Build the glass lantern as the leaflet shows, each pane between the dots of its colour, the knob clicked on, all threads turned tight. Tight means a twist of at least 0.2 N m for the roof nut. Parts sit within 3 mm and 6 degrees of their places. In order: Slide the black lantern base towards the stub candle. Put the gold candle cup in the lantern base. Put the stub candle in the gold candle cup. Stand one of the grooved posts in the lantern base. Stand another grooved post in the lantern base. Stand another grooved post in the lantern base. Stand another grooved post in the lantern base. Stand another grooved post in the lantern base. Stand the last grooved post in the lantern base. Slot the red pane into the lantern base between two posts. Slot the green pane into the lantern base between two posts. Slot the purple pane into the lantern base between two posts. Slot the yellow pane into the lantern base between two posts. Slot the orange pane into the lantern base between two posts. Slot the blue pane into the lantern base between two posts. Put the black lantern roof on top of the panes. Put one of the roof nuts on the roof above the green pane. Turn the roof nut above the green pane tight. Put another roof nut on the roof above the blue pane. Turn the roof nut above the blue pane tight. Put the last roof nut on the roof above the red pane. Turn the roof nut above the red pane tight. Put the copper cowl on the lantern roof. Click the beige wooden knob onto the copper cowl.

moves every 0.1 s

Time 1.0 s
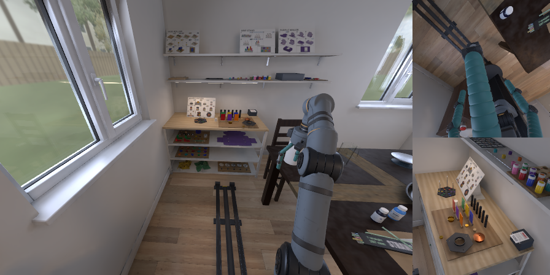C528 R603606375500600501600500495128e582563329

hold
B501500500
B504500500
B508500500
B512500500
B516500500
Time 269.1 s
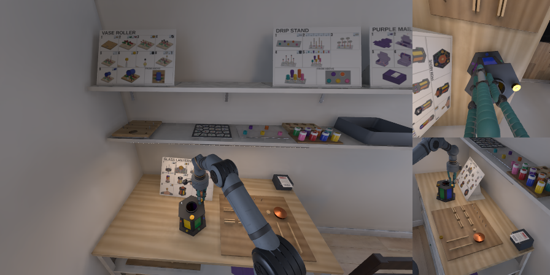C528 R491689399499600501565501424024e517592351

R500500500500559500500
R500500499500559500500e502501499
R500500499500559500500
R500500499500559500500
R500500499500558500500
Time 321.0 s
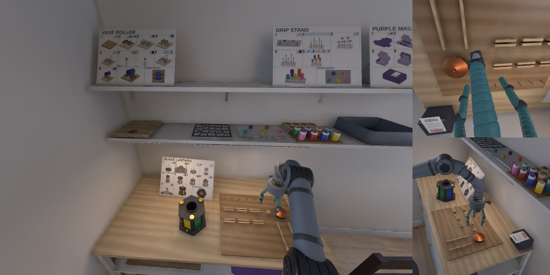C528 R605701397500600499421499439099e591598351

R542509501501503500500
R534507501501503500500
R528506501
R518504502500501499500
R511502501500501499500
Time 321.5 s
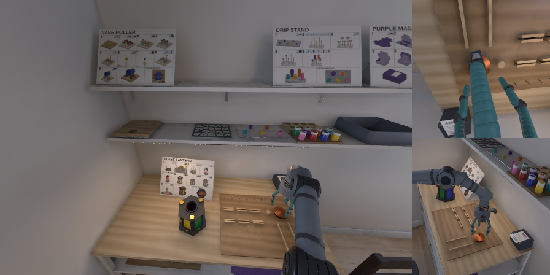C528 R625705398499600500418499443098e600610350

hold
R502500500
hold
hold
hold
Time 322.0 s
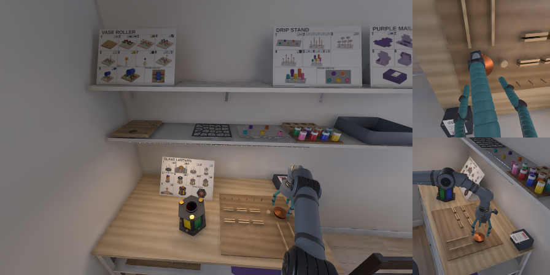C528 R626705398500600500418500443098e601611350

R500510500
R500520500
R500525500
R500524500501500500500
R500520500
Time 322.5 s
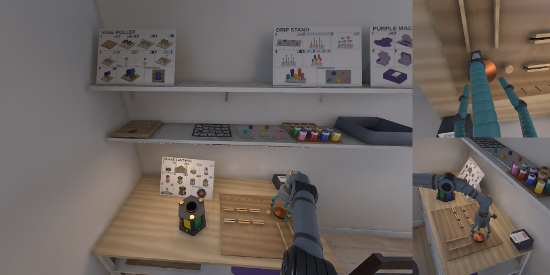C528 R626716397500600500417500444099e601618350

R500515500
R500509501
hold
hold
R500499500500500500472
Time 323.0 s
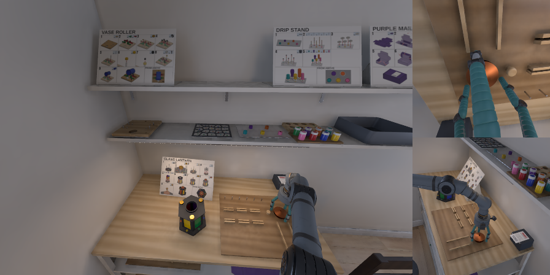C528 R626719398500600500417500444098e601622350

hold
R500500500
hold
hold
hold
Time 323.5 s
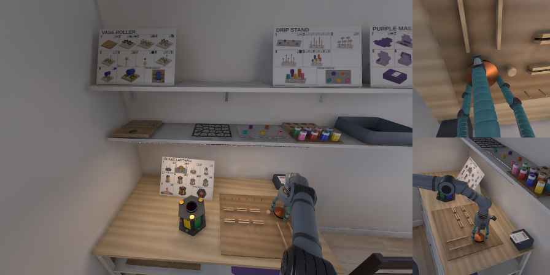C528 R626719398500600500417500443080e601622350

hold
hold
R500488500
R497477500
R481474499500498500500e493464498
R462478497500495500500
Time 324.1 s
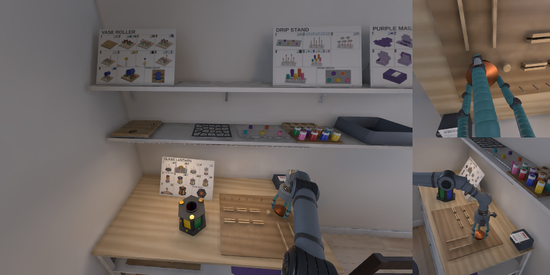C528 R623712398500600501418500443080e600612350

R452482497499493500500
R448485497499493500500
R448487496499493500500
R449487496499494501500
R449487496499494501500
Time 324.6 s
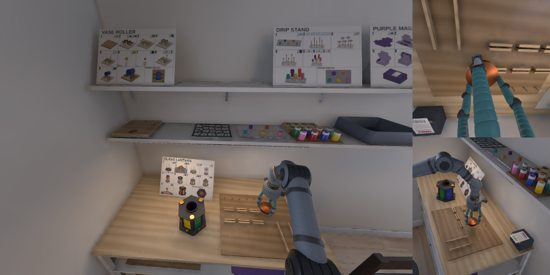C528 R596703396501600501426501433080e584594351

R448487496499493501500
R447487497500493500500
R448486497500493500500
R448486496499493501500
R448487496499494501500
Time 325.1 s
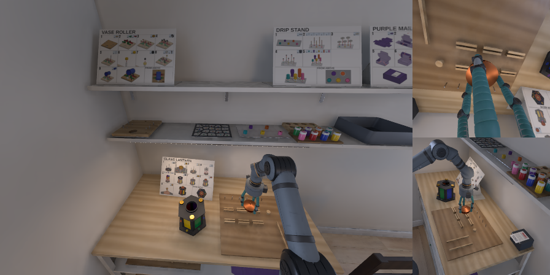C528 R567696394500600501435501424080e567584350

R449487497499494500500
R448487497500493500500e469493495
R448487497500493500500
R449487497500493501500
R448487496500493501500
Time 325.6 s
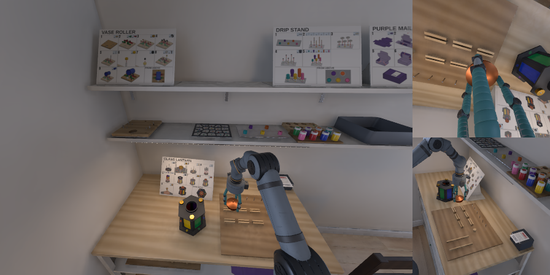C528 R539689392500600501445501416080e549579347

R448487497500493500500
R448487497500494500500
R447487497500494500500
R448487497500493500500
R449489497500493500500
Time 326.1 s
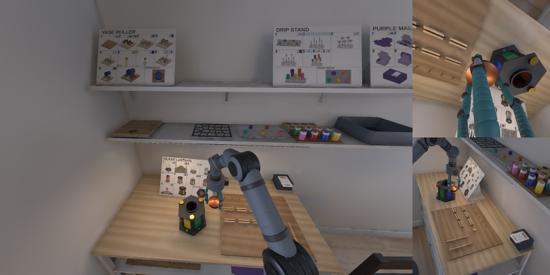C528 R513683390500600501455501411080e531577345

R448491497500493501500
R448494496500494501500
R452495497500494500500
R459496497501495500500
R468498498501496501500
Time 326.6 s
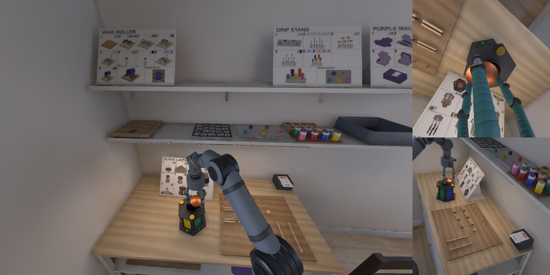C528 R484679388500600501467501406080e514581344

R477501498500497501500
R487504500500498500500
R495506500
R499504500
hold
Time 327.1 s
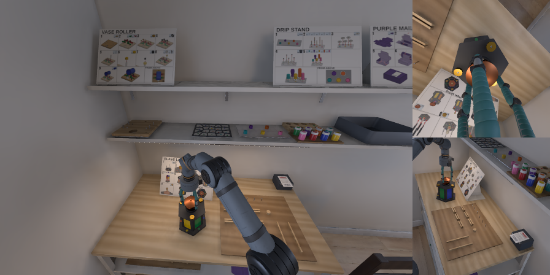C528 R477680388500600501470501405080e509583344

hold
hold
hold
hold
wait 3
R500504500
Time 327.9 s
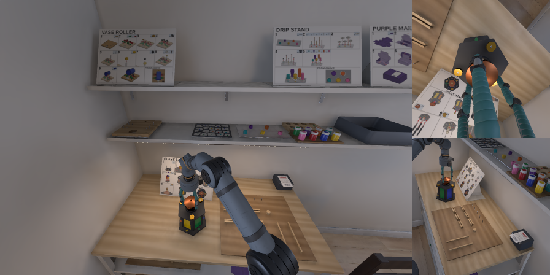C528 R477680388500600501470501405080e509583344

R501508500499500500500
R501508500
R500505500499500500500
hold
R500500500
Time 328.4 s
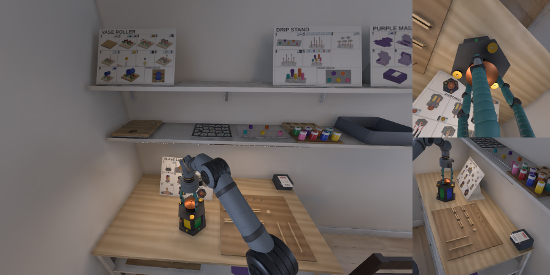C528 R477684388500600500470500405080e508585345

hold
hold
R500500500
R500502500
R500504500
R500505500
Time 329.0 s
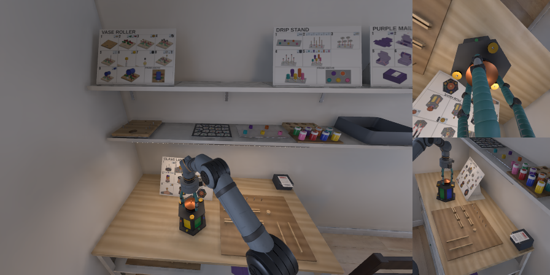C528 R477685388500600500470500405080e508586345

R500505500
R500504500
R500503500
R500503500
hold
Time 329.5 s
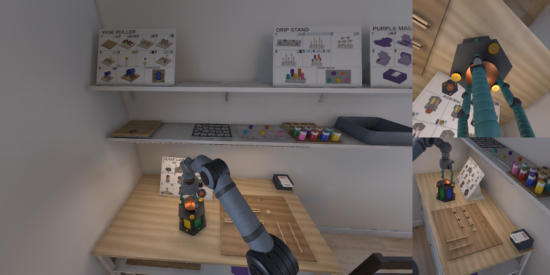C528 R477687388499600500470500405080e508587346

R500500500
hold
hold
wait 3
R501500500500500500512
hold
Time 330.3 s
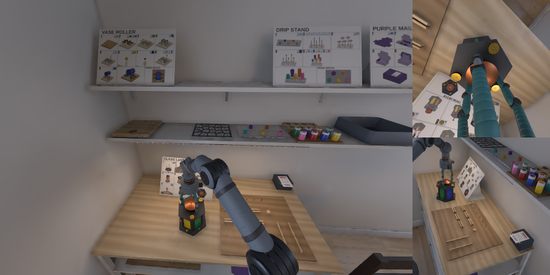C528 R477687388500600500470500405081e508587346

hold
hold
hold
hold
R500489500
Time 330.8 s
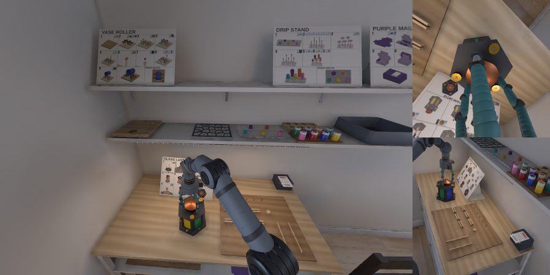C528 R477687388500600500470500405092e508587346

R501477500500500500460
R508469501500501500460
R518468501500502500460
R534480503499502500460
R546494504499503500460
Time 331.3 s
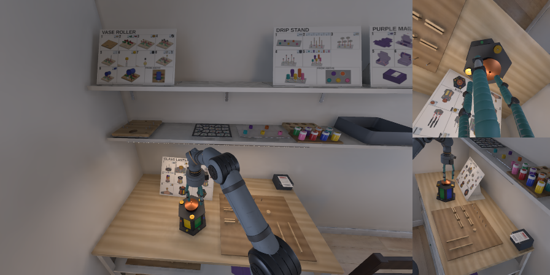C528 R485673389499600500468500405073e515578343

R552504505499504500467
R552508504500504500500
R551512504500504500500
R550515504500504500500
R549516504500504499500
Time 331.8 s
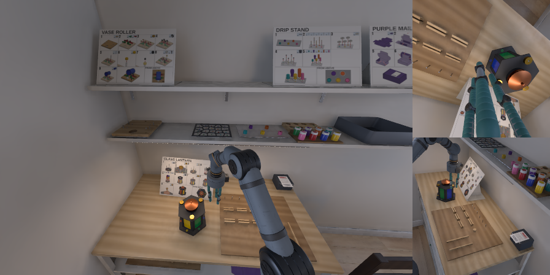C528 R516679391499600500460500408040e533575345

R550517504500504499500
R550516504500504500500
R549516504500504500500
R549516504500504500500
R549517504500504500500
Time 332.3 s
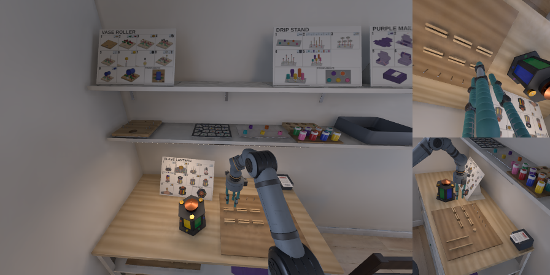C528 R540687393499600500454499411040e549578348

R549516504500504500500
R550516504500504499500
R550516503500504499500
R549516504501504500500e534516502
R549516504501504500500
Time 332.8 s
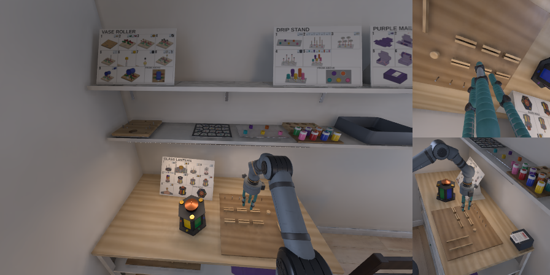C528 R570697396500600499447499415040e566585351

R550517504501503500500
R549516504501503500500
R548516504500504499500
R544515503500504499500
R540514503501503500500
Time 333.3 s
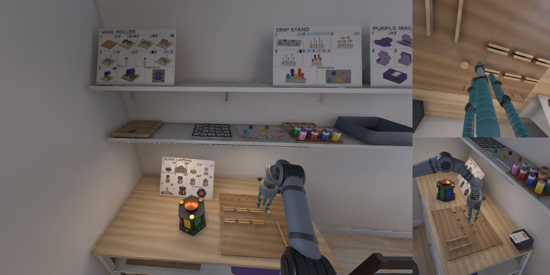C528 R596706398499600499442499419040e582596353

R533511503501503500500
R526508502
R517505502501501499500
R509503502
R504501501
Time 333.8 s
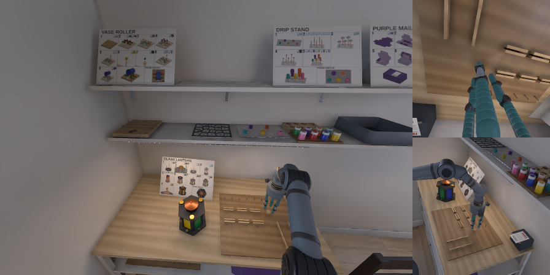C528 R606709399499600500439500420040e590603353

hold
hold
hold
hold
R500508501
R500515501
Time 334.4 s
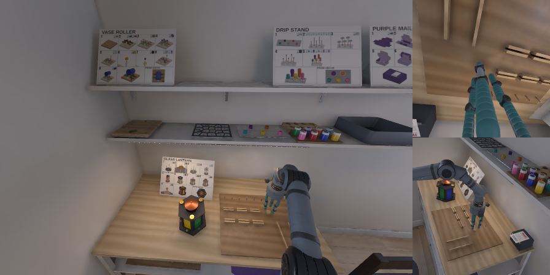C528 R606710399500600500439500420040e590604353

R500518500
R501517500
R501514500
R500509500
R500505500
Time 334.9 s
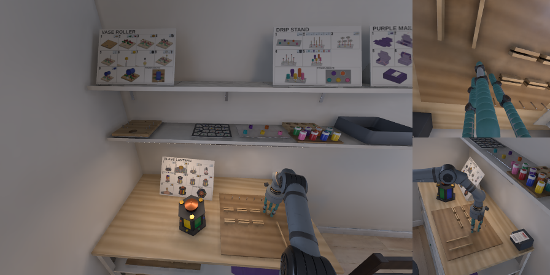C528 R606718399500600500439500420040e590610354

hold
hold
R500500500500500500474
hold
hold
